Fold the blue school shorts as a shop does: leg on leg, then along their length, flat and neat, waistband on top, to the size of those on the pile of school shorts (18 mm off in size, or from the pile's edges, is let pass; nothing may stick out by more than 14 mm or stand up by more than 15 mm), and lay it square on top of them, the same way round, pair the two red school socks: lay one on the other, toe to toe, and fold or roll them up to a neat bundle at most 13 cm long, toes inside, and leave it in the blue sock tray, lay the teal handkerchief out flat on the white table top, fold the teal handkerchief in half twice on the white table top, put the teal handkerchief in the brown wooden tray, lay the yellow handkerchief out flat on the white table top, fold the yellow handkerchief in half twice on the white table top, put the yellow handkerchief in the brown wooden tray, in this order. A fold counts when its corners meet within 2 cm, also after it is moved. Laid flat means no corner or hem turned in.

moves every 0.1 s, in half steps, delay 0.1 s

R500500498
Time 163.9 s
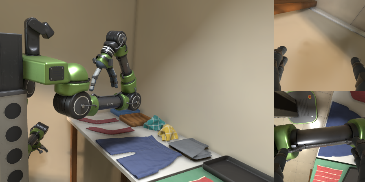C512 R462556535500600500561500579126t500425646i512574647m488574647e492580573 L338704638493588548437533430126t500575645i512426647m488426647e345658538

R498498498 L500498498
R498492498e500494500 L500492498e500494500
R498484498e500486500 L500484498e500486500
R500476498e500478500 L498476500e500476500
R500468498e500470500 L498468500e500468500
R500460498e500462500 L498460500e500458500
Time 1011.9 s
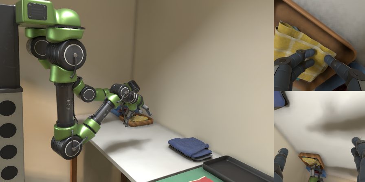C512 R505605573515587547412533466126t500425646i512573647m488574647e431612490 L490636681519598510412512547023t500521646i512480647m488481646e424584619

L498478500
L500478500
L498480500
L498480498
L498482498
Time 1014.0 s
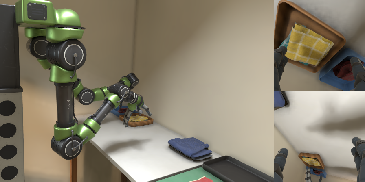C512 R505605573515587547412533466126t500425646i512573647m488574647e431612490 L489620678520596518415508553126t500575646i512426646m488427646e422587614

L490472485510508498500
L488470486510510498500
L485472484510510498500
L485472484510510497500
L483474482508510497500
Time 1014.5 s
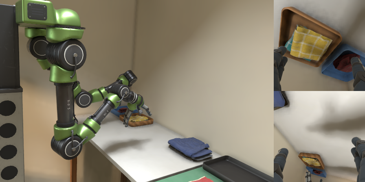C512 R505605573515587547412533466126t500425646i512573647m488574647e431612490 L487614676523595524419505558126t500576646i512426646m488426647e419591611

L483476482508508499500
L481474483508508499500
L481476483508508499500
L481476483508510499500
L481476483508510499500
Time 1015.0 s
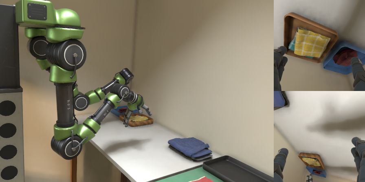C512 R505605573515587547412533466126t500425646i512573647m488574647e431612491 L484609672526593528423502564126t500576646i512426646m488426647e415595607

L481476481508510497500
L481476481508510497500
L479478481507510495500
L479478483505510495500
L477480483505510495500
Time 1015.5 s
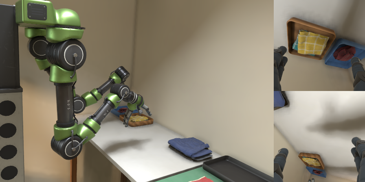C512 R505605573515587547412533466126t500425646i512573647m488574647e431612491 L480604669530590531428500570126t500576646i512426646m488426647e411598604

L477480483503510495500
L477480481503510495500
L477480481503510495500
L477480481505510495500
L477482481505510495500
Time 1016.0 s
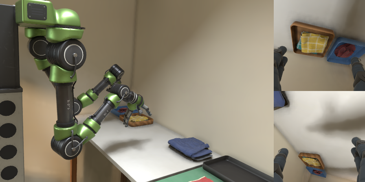C512 R505605573515587547412533466126t500425646i512573647m488574647e431612491 L475599665536588531434500575126t500576646i512426646m488426647e406601601

L477482483505510495500
L475484482503508495500
L475484484503508495500
L478486485503508495500
L484488488
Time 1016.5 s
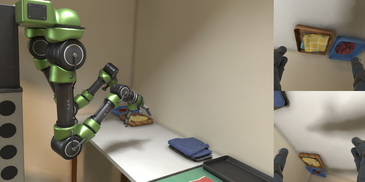C512 R505605573515587547412533466126t500425646i512573647m488574647e431612491 L471596661541586531439500579126t500576646i512426646m488426647e401604599

L489492492502504498500
hold
hold
hold
hold
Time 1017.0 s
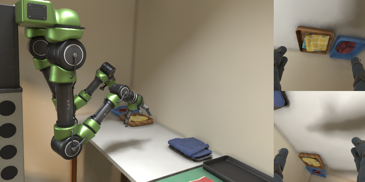C512 R505605573515587547412533466126t500425646i512573647m488574647e431612491 L469595660543585531442500581126t500576646i512426646m488426647e399605597

hold
hold
hold
hold
hold
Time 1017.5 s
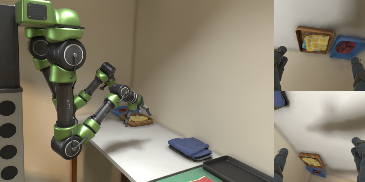C512 R505605573515587547412533466126t500425646i512573647m488574647e431612491 L469595660543585531441500581126t500576646i512426646m488426647e399605597

hold
hold
hold
hold
hold
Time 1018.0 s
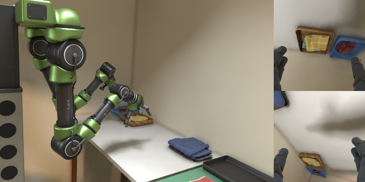C512 R505605573515587547412533466126t500425646i512573647m488574647e431612491 L469595660543585531441500581126t500576646i512426646m488426647e399605597

done
